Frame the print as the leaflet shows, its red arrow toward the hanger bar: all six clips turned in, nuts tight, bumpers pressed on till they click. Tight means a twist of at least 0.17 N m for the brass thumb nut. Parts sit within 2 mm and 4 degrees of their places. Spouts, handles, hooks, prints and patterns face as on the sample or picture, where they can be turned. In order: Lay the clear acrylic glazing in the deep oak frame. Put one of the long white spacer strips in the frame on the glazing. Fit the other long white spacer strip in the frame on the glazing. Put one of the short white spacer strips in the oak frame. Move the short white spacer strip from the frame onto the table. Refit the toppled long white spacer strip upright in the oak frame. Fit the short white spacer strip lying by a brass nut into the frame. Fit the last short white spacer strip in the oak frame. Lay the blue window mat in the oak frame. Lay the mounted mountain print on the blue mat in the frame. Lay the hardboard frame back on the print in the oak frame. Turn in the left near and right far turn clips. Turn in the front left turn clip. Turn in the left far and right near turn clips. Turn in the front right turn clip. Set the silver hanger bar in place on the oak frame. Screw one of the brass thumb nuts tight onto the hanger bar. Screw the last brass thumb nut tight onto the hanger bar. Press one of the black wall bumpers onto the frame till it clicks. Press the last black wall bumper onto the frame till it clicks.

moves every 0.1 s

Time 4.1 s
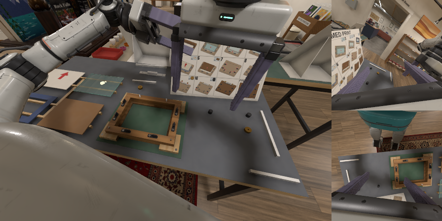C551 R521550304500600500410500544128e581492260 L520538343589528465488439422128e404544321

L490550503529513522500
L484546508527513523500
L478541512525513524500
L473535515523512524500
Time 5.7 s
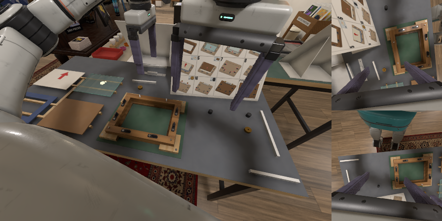C551 R521550304500600500410500544128e581492260 L481563366501600500472500404128e422523328

hold
hold
hold
B500500503
B500500509
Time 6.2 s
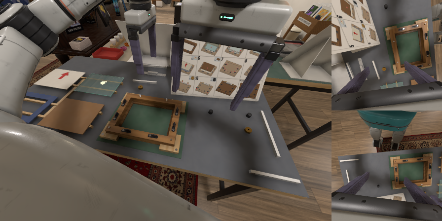C551 R521550304500600500410500544128e581492259 L481563366500600500472500404128e423522329

B500500516
B499500524
L499500500 B499500532
R499500500 B499500540
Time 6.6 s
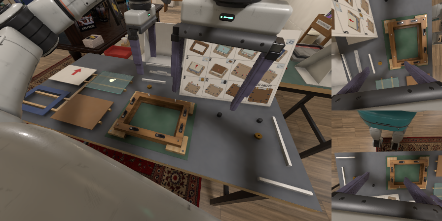C551 R521550304500600500410500544128e582492258 L481563366500600500472500404128e424522330

L499500500 B499500546
L499500500 B499500552
B499500558
B499500564
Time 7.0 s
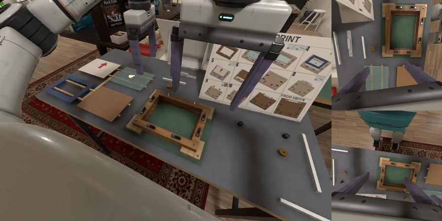C551 R521550304500600500410500544128e582492258 L481563366500600500472500404128e425522330

R499500500 B499500568
L499500500 B499500572
B498500575
B498500578
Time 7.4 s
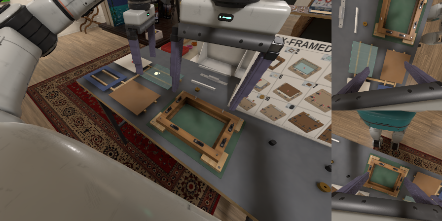C551 R521550304500600500410500544128e582492257 L481563366500600500472500404128e425523330

B498500580
B499499581
B499499581
B499500581
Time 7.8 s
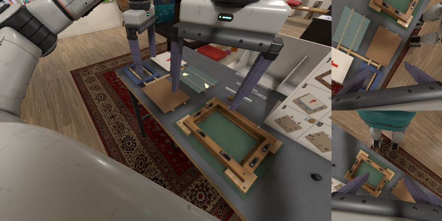C551 R521550304500600500410500544128e582492257 L481563366500600500472500404128e425523331

B498500579
B498500577
B498500575
B499500571
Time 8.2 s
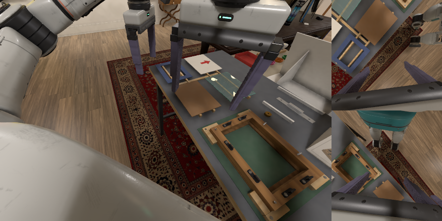C551 R521550304500600500410500544128e582492257 L481563366500600500472500404128e425523330

B499500567
B499500562
B499500556
B499500550
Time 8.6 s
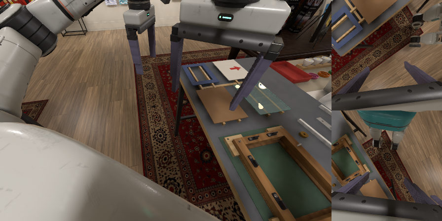C551 R521550304500600500410500544128e582492258 L481563366500600500472500404128e424523330

L501500500 B499500544
B499500538
R501500500 B499500530
L501500500 B500500523
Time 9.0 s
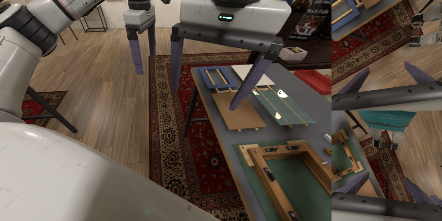C551 R521550305500600500410500544128e581492259 L481563366500600500472500404128e423523329

B500500515
R501500500 L502500500 B500500507
B504500506
B513500516
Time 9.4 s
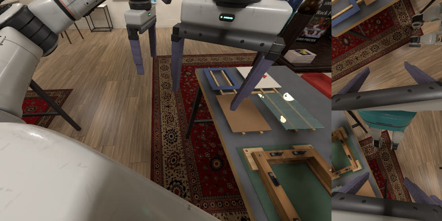C550 R521550305500600500410500544128e581493259 L482562366500600500472500404128e423523329

B524501530
L498502502500500500500 B535501544
R499501502 B544502555
L499500501 B550503564
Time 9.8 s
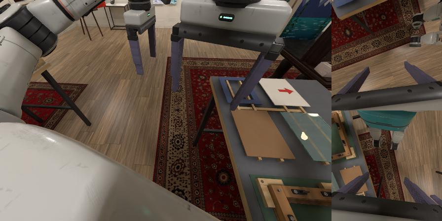C551 R521550305500600500410500544128e581492255 L481562366500600500472500404128e423523328

B554504569
B556504571
R499500500 B555503570
B552503566
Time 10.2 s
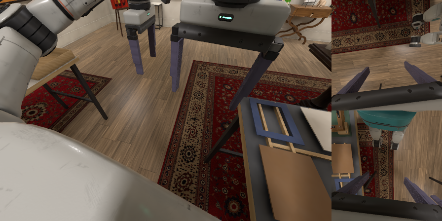C551 R521550305500600500410500544128e580492255 L481563366500600500472500404128e423522327

B546503558
B538502549
R500499499 B528501537
B518500523
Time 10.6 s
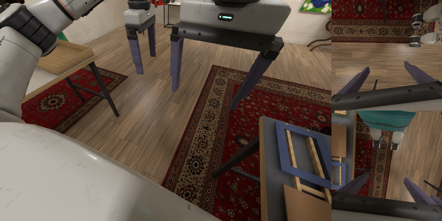C551 R521550304500600500410500544128e581492258 L481563366500600500472500404128e422522328

L501499499
R501500499 B500500497
B499500489
B500500482
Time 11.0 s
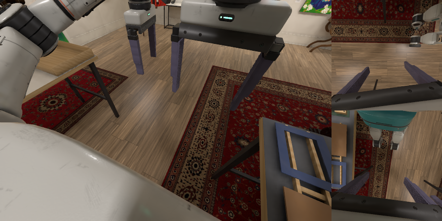C551 R521550305500600500410500544128e581493261 L481562366500600500472500404128e422522328

L501501501 B500500474
R501500500 L502500500 B500500467
B501500461
B501500454
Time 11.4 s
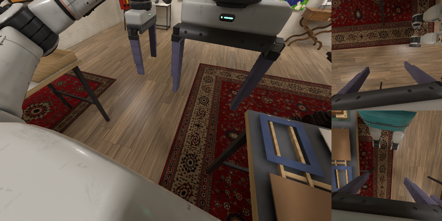C551 R521550305500600500410500544128e580493261 L482562366500600500472500404128e421522327

R500500500 B500500448
B500500442
R501499499 B500500437
R501500500 L501500500 B500500433
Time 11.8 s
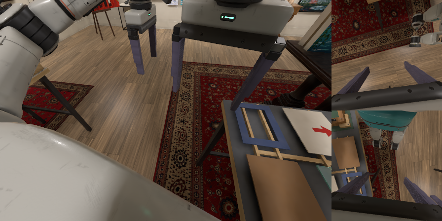C551 R522550304500600500410500544128e580492262 L482562366500600500472500404128e420522327

B500500429
B500500425
B500500422
B500500421
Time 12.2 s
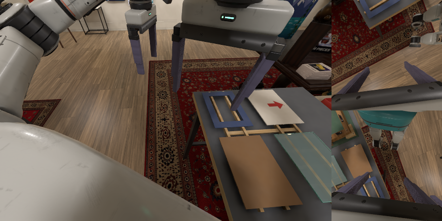C551 R522550304500600500410500544128e580493262 L482562366500600500472500404128e419522326

B500500420
L500500500 B500500418
B500500418
B500500419
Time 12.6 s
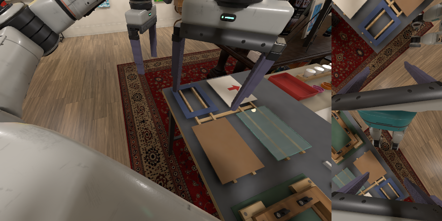C551 R522550304500600500410500544128e580493262 L482563366500600500472500404128e419522326

B500500421
B500500423
B500500426
B500500430
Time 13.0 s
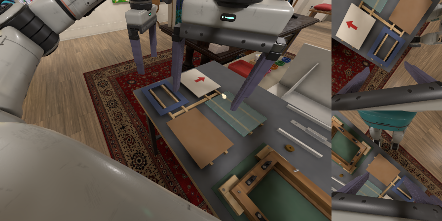C551 R522550304500600500410500544128e580493262 L482563366500600500472500404128e420522327

B500500434
B500500438
B500500443
B500500449
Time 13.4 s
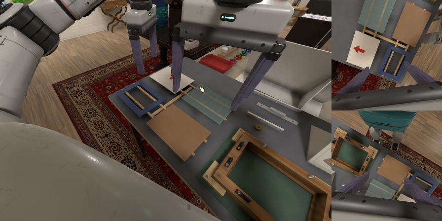C551 R522550304500600500410500544128e580493261 L482563366500600500472500404128e421522327

L499500500 B500500455
B500500461
B500500468
R499500500 B500500476
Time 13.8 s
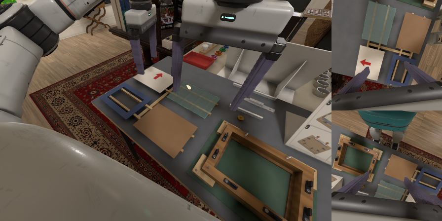C551 R522550304500600500410500544128e581493260 L482562366500600500472500404128e422522328

L499500500 B500500483
L498500500 B500500491
hold
hold
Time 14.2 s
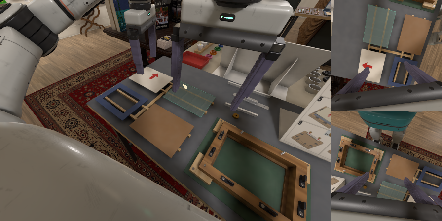C551 R521550304500600500410500544128e581493260 L481562366500600500472500404128e422522329

hold
hold
R503503503500508500460 L506506502500492500460e501495499
R506507506500518500460 L512513505500482500460e506490500
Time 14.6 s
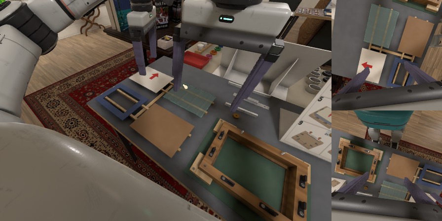C551 R522551305500600500414500552128e581492260 L483564367500600500480500402128e423521328

R511511510500530500460 L520520509500470500460e513493502
R514515513500540500460 L526527512500460500460
R515517515500545500460 L530531513500455500460
R516518516500546500460 L530531513500454500460
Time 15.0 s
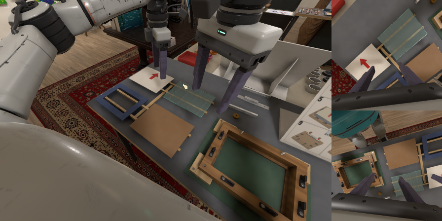C551 R528558311500600500460500592088e582493259 L495577372500600499540499408077e432522330

R516517516500546500460e501499499 L528530512501457500460
R516517515501547500460e500498499 L524528510501463500460
R516517515501547500476e499500500 L516523507501475500460
R516517515500546500500e499501501 L508518504501488500473
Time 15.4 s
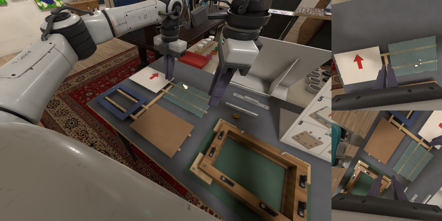C551 R536565318500600500530500595034e582493259 L504588375499600500578500437000e443526332

R515517515500546500500e497502503 L502513501500496500500
R515517515501546500500e497502503 L500507500500499499500
R516517516501547500500e497503504 L500503500
R516517516500547500500e496504505
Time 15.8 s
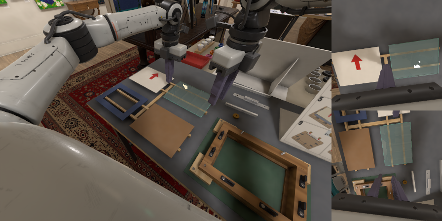C551 R543573325500600500586500551034e581494261 L504591376500600500579500439000e443528332

R516518515500546500500e495505506
R515517515500546500500
R516517515501546499500 L500500500
R516517515501546499500
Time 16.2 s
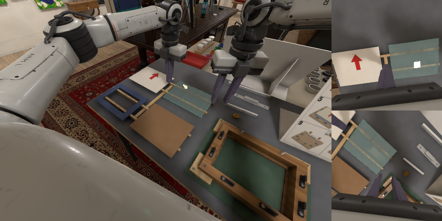C551 R550581331500600500599500483034e579497264 L504591376500600500579500439000e443528332

R514517515501543500500
R512517512500537500500e500515508
R508516508500524500500
R505514504500512500500
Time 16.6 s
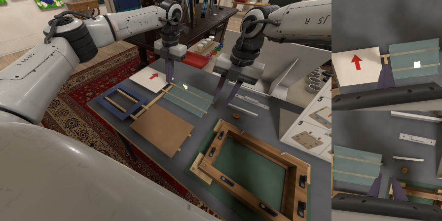C551 R554588336500600500580500440034e578503267 L504591376500600500579500438000e443528332

R502510501
R500507500
hold
R500501500
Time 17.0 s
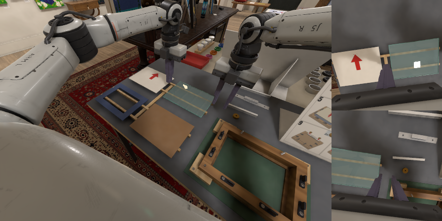C551 R555591336500600500579500439034e578504268 L504591376500600500579500438000e443528332

hold
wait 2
R499504500 L500504500
R499508500 L500508500
R499514501501501500500 L501514499
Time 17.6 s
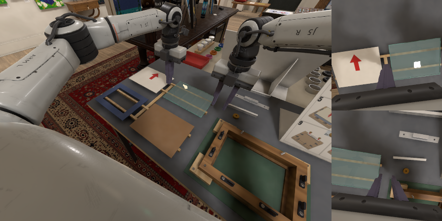C551 R554593336500600500579500439034e578505268 L504593376500600500579500439000e443529332

R499517501 L501517499
R499516500e504513504 L501516499
R499513501e504513503 L501513499
R499509502e501509503 L502508499
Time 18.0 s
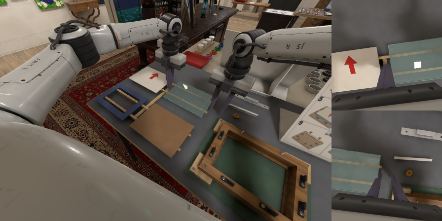C551 R554600337500600500579500438034e579509269 L505600375500600500579500439000e443532332

R497505502 L503504498
R496502502 L504502497
R496500503 L504501497
R496500503 L504501497
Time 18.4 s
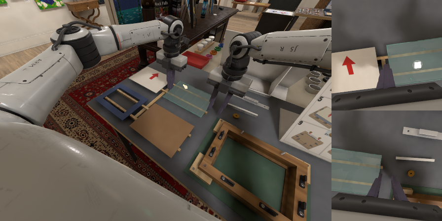C551 R553601337500600500579500438033e578511270 L505600374500600500579500439000e443533332

R496500503500500500500
R496500503
L504501497
hold
hold
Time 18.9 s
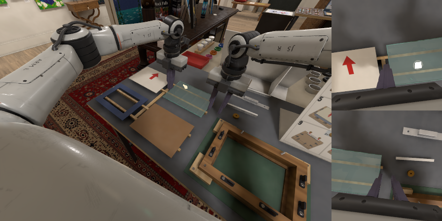C551 R553601338501600499578499438033e577511271 L505600374499600501579501439000e444533332

R496494503 L505495497
R496487503 L505488497
R495477502 L505477496
R496471500 L505470495
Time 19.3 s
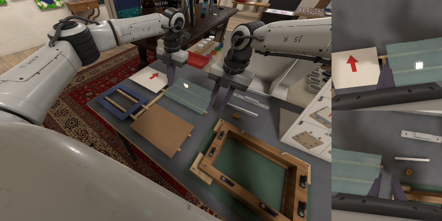C551 R553594337501600499578498438033e577509270 L505594374499600501579501439000e444530332

R499472494 L508472489
R503478486 L513478480
R510486473 L519487467
R514493463 L523493457
